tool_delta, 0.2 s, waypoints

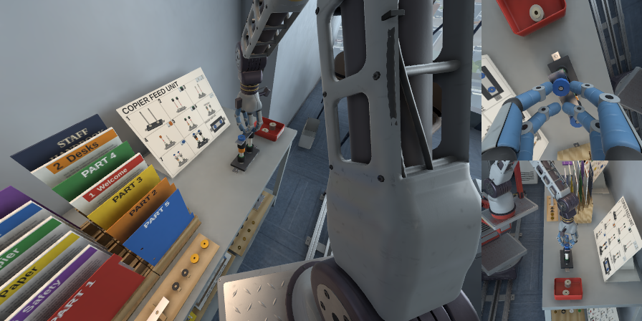R 26 422 563, -1 100 1, 60 1 -80, 23, tips 18 -20 147, 18 19 147, -18 8 144, -18 -9 144. Head -9 47. Camera 574, 0 73 68, 100 0 0

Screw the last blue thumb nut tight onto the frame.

R500498500500500514505t500496500i500504500m500504500r500495500 E499500
